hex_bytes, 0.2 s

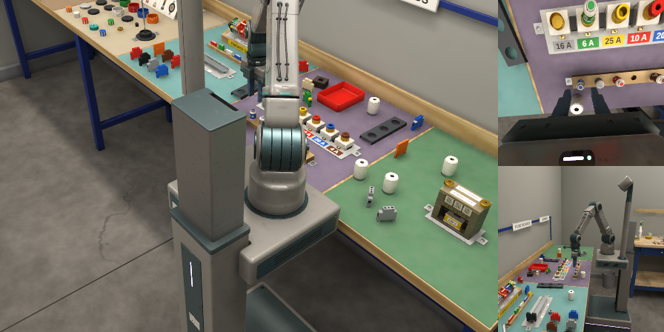R 47 857 1468, 0 100 1, 64 1 -77, 38. Base. Camera 968, 2 62 79, 100 -3 0

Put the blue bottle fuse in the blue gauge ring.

7A67ED89D800800800A6A800800800
